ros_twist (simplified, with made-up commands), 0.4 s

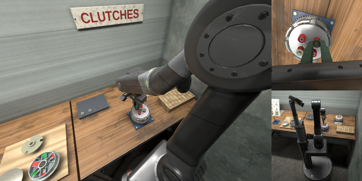R 124 347 969, 0 0 -100, -13 99 0, 16. Base. Head 50 45. Camera -118 64 1476, 46 54 -71, 77 -64 0

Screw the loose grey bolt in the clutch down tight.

twist: {linear: {x: 0.001, y: 0.000, z: 0.000}, angular: {x: -0.01, y: 0.00, z: 1.39}}
gripper: {position: 0.000}
cmd_vel: {linear: {x: 0.000, y: 0.000}, angular: {z: 0.000}}
head: {pan: 0.00, tilt: 0.00}
